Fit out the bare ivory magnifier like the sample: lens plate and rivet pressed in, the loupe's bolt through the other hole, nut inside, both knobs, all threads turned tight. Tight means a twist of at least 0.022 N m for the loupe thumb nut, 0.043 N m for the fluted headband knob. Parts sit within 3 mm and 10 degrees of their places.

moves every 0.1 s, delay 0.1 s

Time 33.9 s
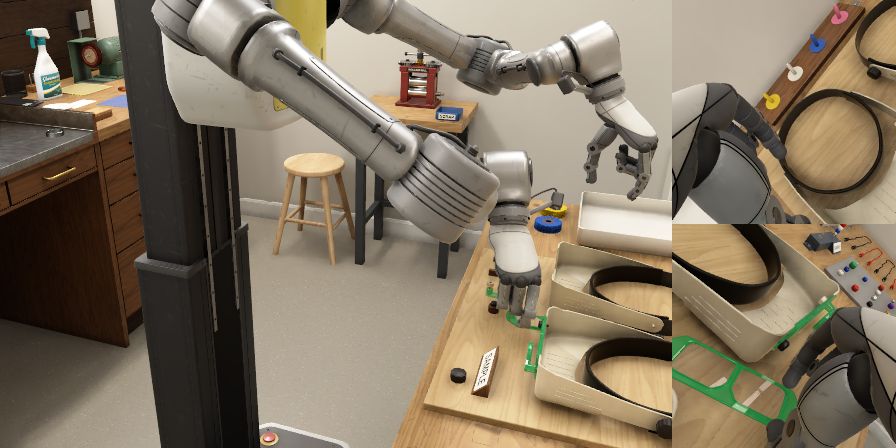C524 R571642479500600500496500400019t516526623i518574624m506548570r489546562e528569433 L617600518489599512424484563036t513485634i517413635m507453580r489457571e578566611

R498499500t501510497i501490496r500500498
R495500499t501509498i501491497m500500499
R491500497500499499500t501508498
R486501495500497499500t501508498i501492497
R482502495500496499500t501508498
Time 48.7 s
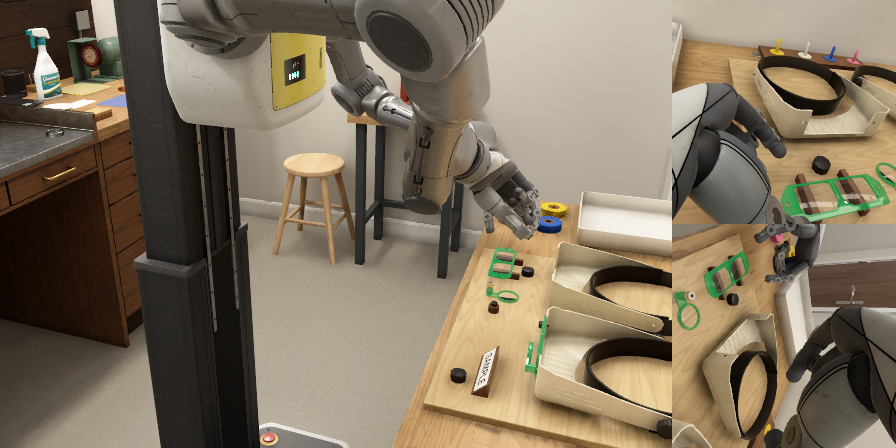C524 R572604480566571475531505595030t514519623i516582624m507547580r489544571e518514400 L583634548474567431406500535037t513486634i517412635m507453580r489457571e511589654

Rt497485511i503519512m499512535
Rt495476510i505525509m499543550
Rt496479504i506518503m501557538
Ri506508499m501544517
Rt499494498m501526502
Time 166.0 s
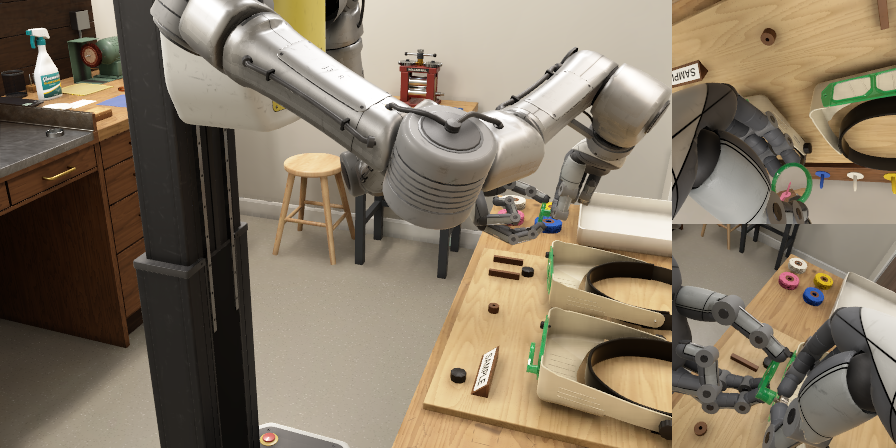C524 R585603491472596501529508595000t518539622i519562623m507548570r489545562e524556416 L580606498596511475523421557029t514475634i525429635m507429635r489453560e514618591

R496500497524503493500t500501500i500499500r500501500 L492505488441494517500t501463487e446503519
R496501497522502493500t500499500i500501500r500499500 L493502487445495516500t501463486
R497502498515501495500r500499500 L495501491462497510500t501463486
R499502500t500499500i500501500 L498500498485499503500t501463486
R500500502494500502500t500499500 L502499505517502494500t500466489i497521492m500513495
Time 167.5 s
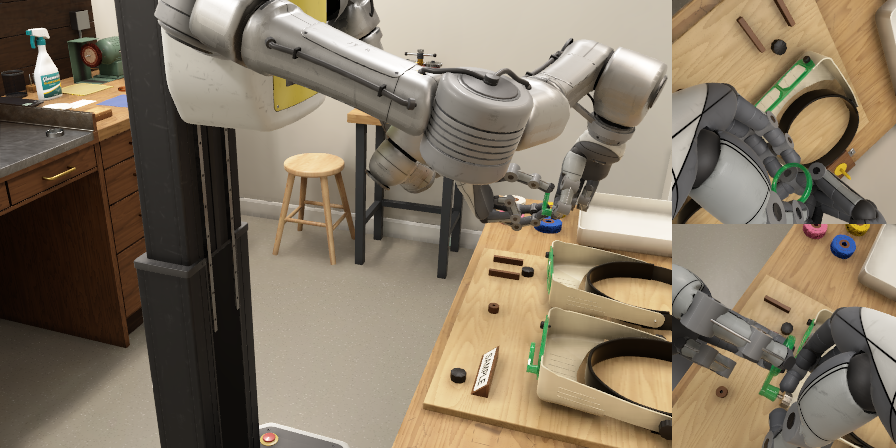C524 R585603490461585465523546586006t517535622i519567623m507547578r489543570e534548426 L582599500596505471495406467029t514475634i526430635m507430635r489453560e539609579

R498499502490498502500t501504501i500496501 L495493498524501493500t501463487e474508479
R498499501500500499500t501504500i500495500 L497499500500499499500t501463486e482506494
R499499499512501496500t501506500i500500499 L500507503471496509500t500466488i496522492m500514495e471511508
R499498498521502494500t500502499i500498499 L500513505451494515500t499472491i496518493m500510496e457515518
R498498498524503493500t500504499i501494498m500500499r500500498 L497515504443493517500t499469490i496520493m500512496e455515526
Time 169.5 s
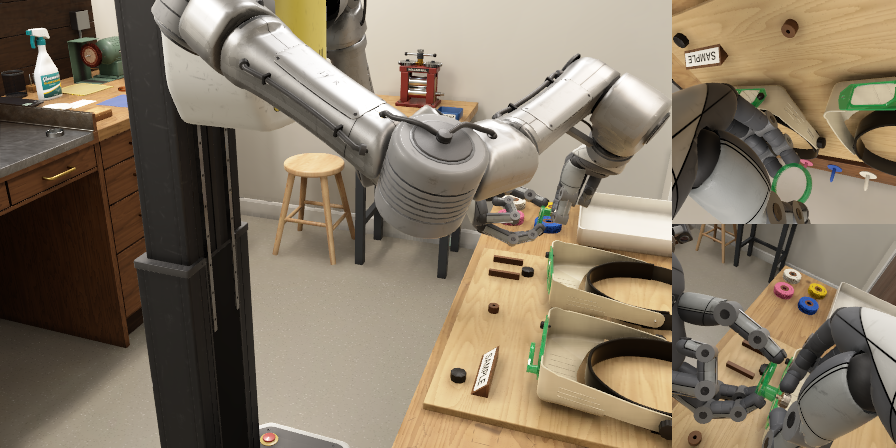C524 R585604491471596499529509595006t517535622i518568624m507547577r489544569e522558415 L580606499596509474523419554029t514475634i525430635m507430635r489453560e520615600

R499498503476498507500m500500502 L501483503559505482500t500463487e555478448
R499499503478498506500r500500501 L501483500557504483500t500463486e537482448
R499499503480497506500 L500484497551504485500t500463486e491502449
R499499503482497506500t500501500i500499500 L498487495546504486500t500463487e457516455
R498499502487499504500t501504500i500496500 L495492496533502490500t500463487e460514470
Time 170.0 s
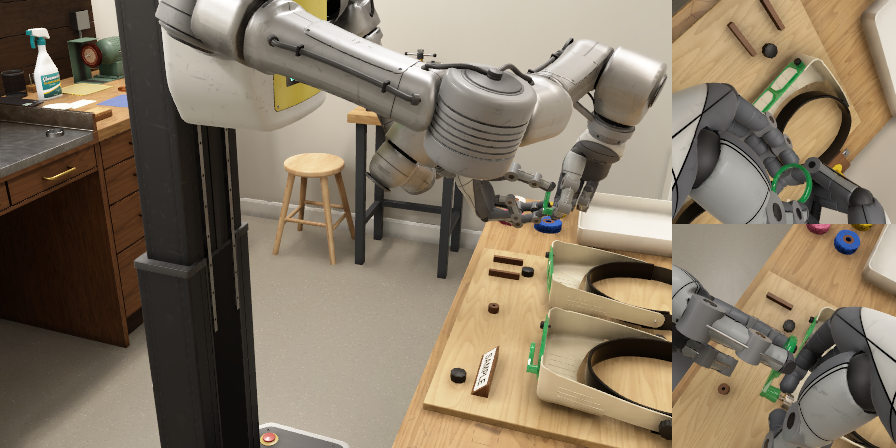C524 R585603490460583462521549585007t517535622i518568624m507547580r489543571e535546427 L582598499595506471494408461029t514475634i525430635m507430635r489453560e539609577

R498499501493499501500t501505500i500495500 L495495498518501495500t500463486e481505484
R499500501497499500500t501505500i501495500 L498498499507500498500t499463486e494501494
R500500501499500500500t500501500i500498500 Lt499464488i497522492m500514495
Rt500503499i500497499r500500499 Lt497473492i498518494m500510497r500500499
Rt501505498i501495497m500500497r500500497 Lt497474492i498517494m500509496
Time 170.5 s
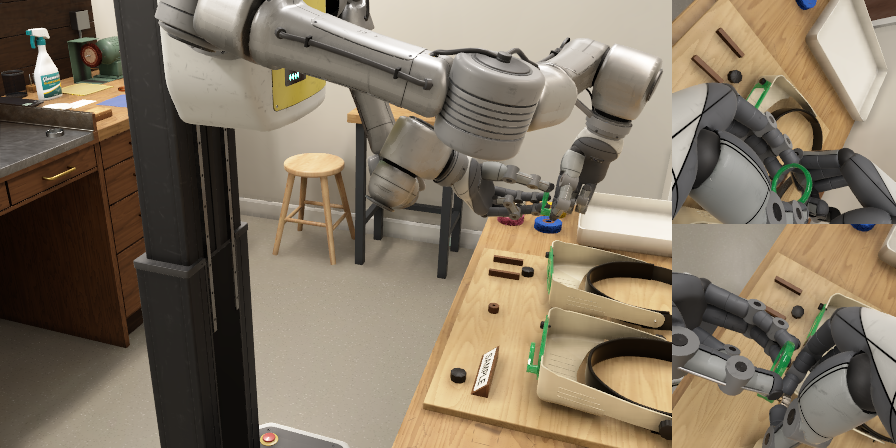C524 R584603490458578454519557580001t518538623i519564624m507547580r489544571e539544433 L581597498595506471487421440030t514475634i525429635m507430635r489453560e528612569

Lt497474492m500509496
Rt501506498i501494497m500500496r500500497 Lt497474492
Ri500495498m500500497r500500497 Lt497474493r500500501
R499498501m500500497r500500497 Lt497474493
Rm500500497r500500497 Lt497474493
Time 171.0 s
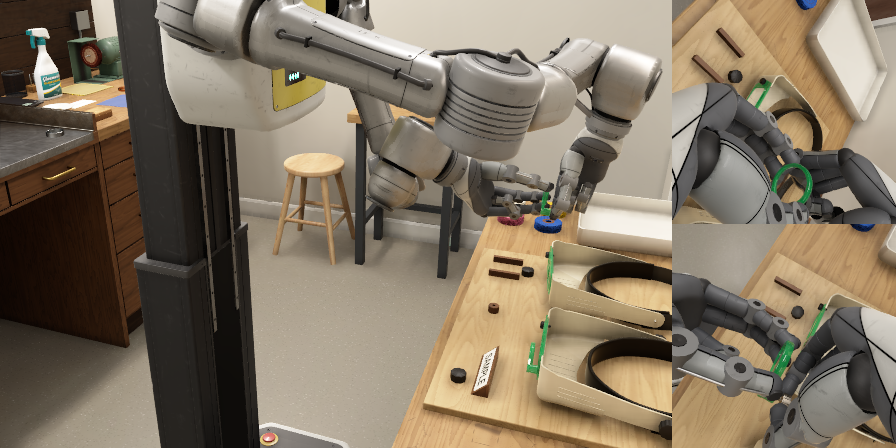C524 R584603490458578454519557580000t518539622i519563623m507547575r489544566e539544433 L581597499595506471487421440030t514476634i526430635m507430635r489453560e528612569

Lt497473492
Rt500505499i501495498m500500497r500501498 Lt497473492m500508497
Lt497473492
R499499500504500499500 L499502502491500502500t497473492
R499498500512501496500m500501499r500501499 L499507504470498509500t497473492
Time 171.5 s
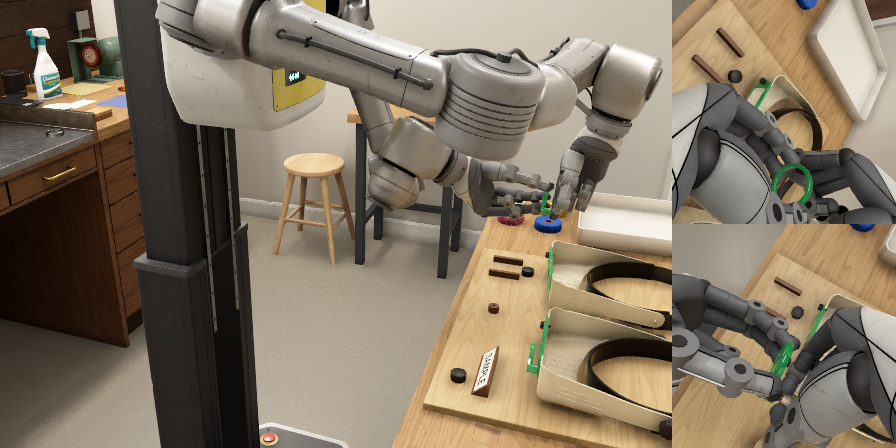C524 R584603490458579454519557580000t518539623i519563624m507547571r489545563e539544433 L581597498595506471487420441030t514476634i526430635m508430635r489453560e528612569

R498498499519502494500 L499512506452497515500t497471492i497518494m499509497
R497498498523503493500 L497514504444495517500t498467490i497520493m499511496e460514530
R497498498524503492500 L496514501442494517500t499464488i497521492m499513495e485507545
R498499498524503492500 L496515497442494517500t499462486i497522491m499514494e496502554
R499500498523502493500 L496515494442495518500t499463486e478503548
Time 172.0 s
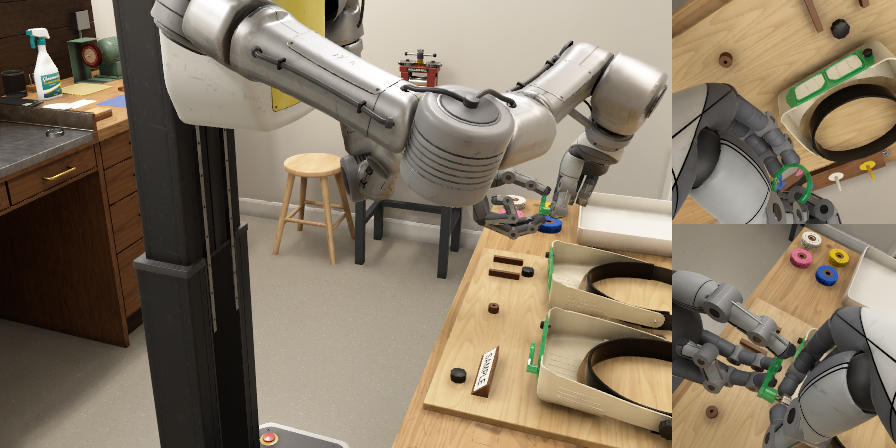C524 R584603491468594487528522593001t518539623i519563624m507548570r489545562e529552420 L580603500596506474513404526029t514476634i526430635m507430635r489453560e514618582

R499500498523502493500 L495512492442495518500t499463486e462503539
R498500498524503493500t500503499i500497499 L493508490442494518500t499463487e454502528
R497500497524503493500t500501500i500499500 L493506488442495517500t499463487e455501518
R497501497520502494500t500499500i500501500 L493504488450496514500t499463487i495522491e452501500
R499501499512501496500 L495502492469498508500t499463486
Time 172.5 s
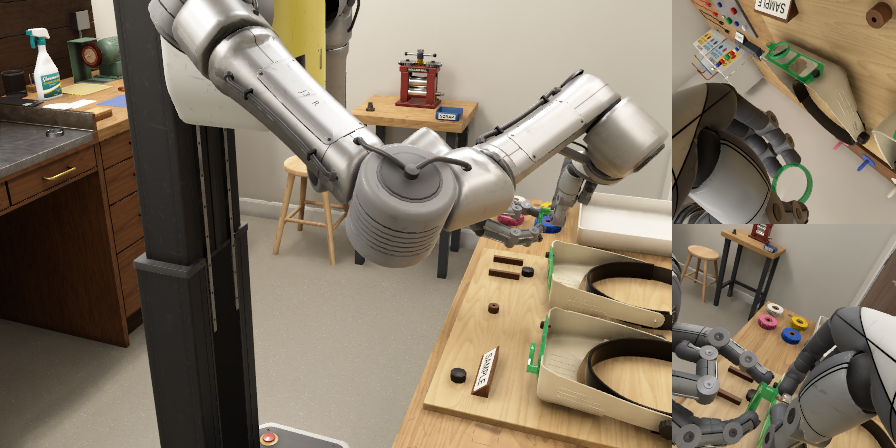C524 R584603491481594528532479592002t518539623i518565625m507548570r489545562e514566412 L578609494596512475527480594029t514475634i527430635m507430635r489453560e496619599

R500500501502500500500t499498500i500500499 L499501499495500501500t499463486
R500499502490499504500i500500499 L502500508526504491500t499465488i498522492m500513495e546497518
R501499504480498506500t500496500i500503499 L505497514548506484500t497472492i499519494m500509497r500500499e579493521
R502499505476498507500 L506494516557506482500t498469490i497520493m500511496e589488506
R501499504476498507500m500500502r500500501 L505490514558506482500t498465488i496522492m500514495e583486485
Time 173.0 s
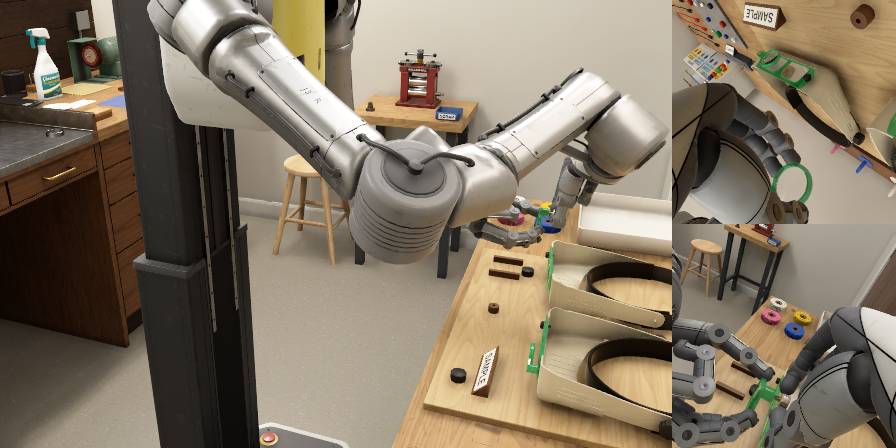C524 R584603491477596517531491595006t517535623i518567623m507548570r489545562e515564412 L578608496596509474527453584029t514475634i527430635m507430635r489453560e502618603

R499498502476498507500i500499501m500499506r500499505 L503487510559506482500t499463487i496523491m500515494e572484468
R498498502476497507500m500499507r500499506 L502484506560506482500t499463487r500500501e563482456
R499498502477497507500i500499500m499500506r500499506 L501483503559505482500t499463487m499514494e555479450
R499499503477497507500m499500504r500499504 L501483501558505483500t499463487e540482448
R499500503478498507500 L501483498555504483500t499463487e499500448
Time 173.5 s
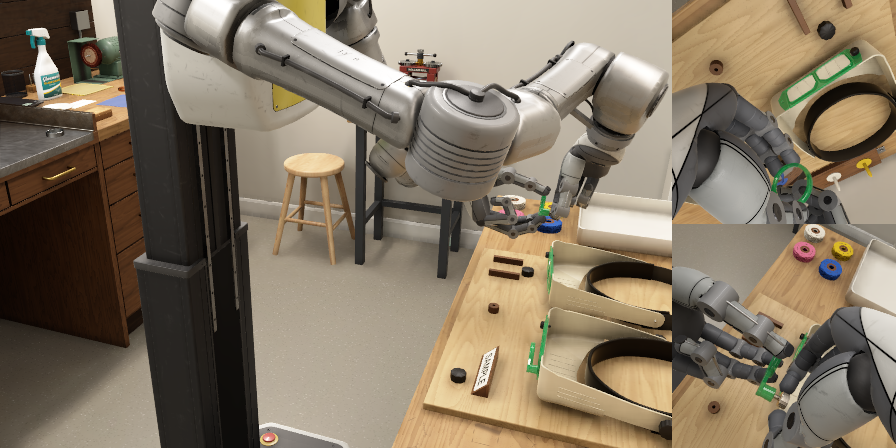C524 R584603490464590476525534591007t517534623i518567624m507547578r489544569e530550421 L580602500595505470504400497029t514475634i526430635m508430635r489453560e537609589

R499499503480498506500t501503500i500498500m500500502r500500502 L499485495549504485500t499463487e463514453
R498499502487498504500t501506499i500495500r500500501 L496491496534502490500t499463487e463514469
R498498501495499501500t501506500 L496496499513500496500t499463487e478507486
R499499500507501497500t501506500i501495500 L498504502483497505500t499463487e475510503
R500498499518502494500t500501499i500498499 L500511504457495513500t498466489i496521492m499513495e461514515
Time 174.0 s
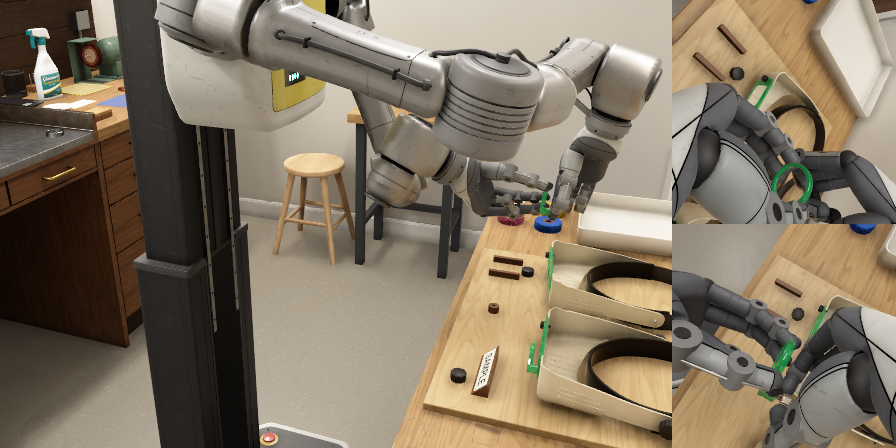C524 R584603490459579455520555581001t518538623i518565624m507547580r489544571e539544432 L580597499595506469487417445029t514475634i526430635m508430635r489453560e530612571

R498499498523502493500t500504498i501495497m500500498r500500498 L498514504445494517500t497473492i497518493m499510496r500500499e452516524
R497498497524503492500t501505498m500500496r500500497 L496514502442494518500t498469490i497520492m499511495e469510537
R497498498524503492500t501506498i501495498r500500497 L495514498441494518500t499465488i497522492m499513495e496502553
R499499498523503493500m500500497r500500497 L495514495442494518500t499462486i496522491m499514494e491501553
R500501498523502493500m500500497r500500497 L495514492442495519500t499463487e463504540
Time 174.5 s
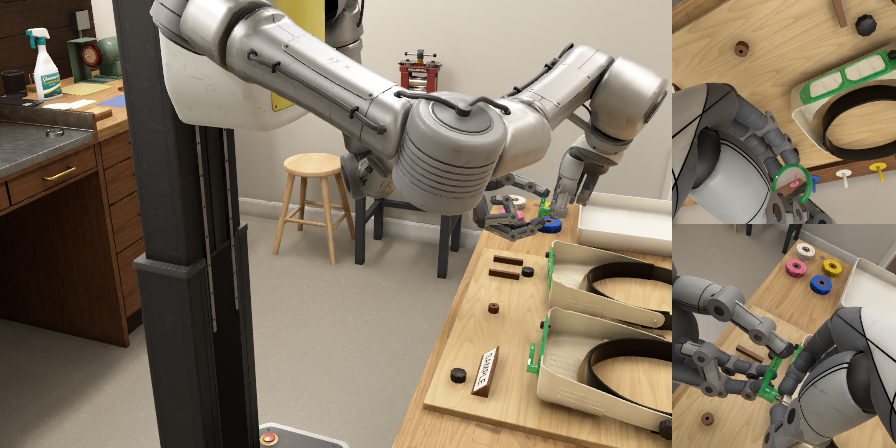C524 R584603490470595493529516594000t518539622i519564624m507547576r489544568e527553418 L580604499596507474517409539029t514476634i526430635m507430635r489453560e514618586

R498500498524502493500t500504499i500496499 L494510490441495518500t499463487r500500501e451504530
R496500498524503493500t500501500i500499500m500500501r500500501 L492506488441494517500t499463487e451502520
R497500497522503493500t500499500i500500499r500500502 L492504487445495516500t499463487e444501500
R499501498515502495500i500500499m500500502 L495502491462497511500t499463487
Rt500499500i500500499 L497500497485500504500t499463487
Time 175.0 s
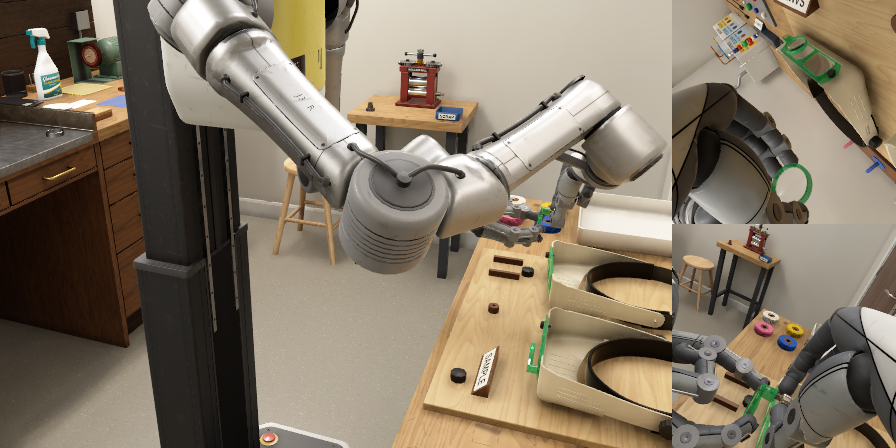C524 R584603491483593532532474591002t518538623i519565624m507547575r489544568e512567411 L577609493596513475526491596030t514476634i524429635m507430635r489453560e491619598

R500500502493499503500t500498500i500501500 L501499505517503494500t499463487
R501499504482498506500t499497500i500502500 L504498513542505486500t499463487e568497521
R502499506477497507500 L506495517555506482500t498463487e580493510
R500499505476497508500t500498500r500500501 L505492515558506482500t498463487e579489491
R499498502476498507500m500500502r500500502 L503487511559506482500t498463487e574486474
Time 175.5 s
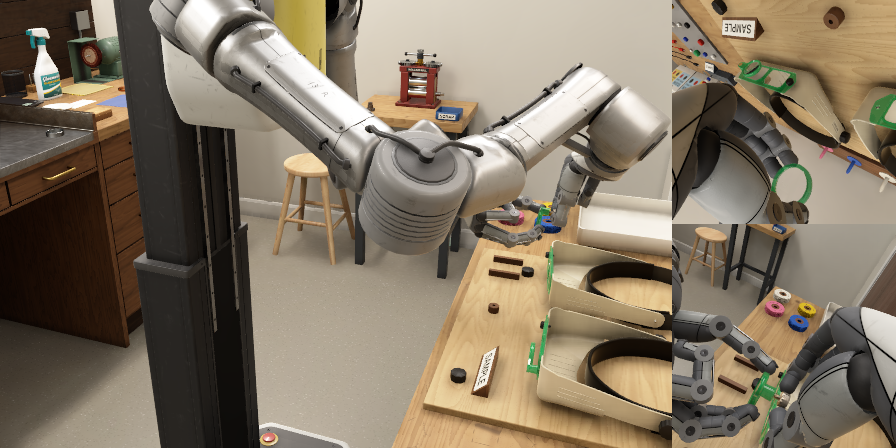C524 R585604491475596512530497595006t517535622i518567624m507547576r489544568e517562413 L579608498596509474526440576030t514476634i524430635m507430635r489453560e506618602

R499498501476498507500r500500502 L502485507559506482500t498463487e565484461
R498498502476497507500m500500502r500500502 L502484504559506483500t498463487e558482453
R499499503476497507500i500499500m500500502 L502483502559505483500t498463487e549481450
R500499503478497507500m500500502r500500501 L501482499555504483500t498463487e522489450
R500499503479498506500t500501500m500500502 L499484496552504484500t498463487e480506452
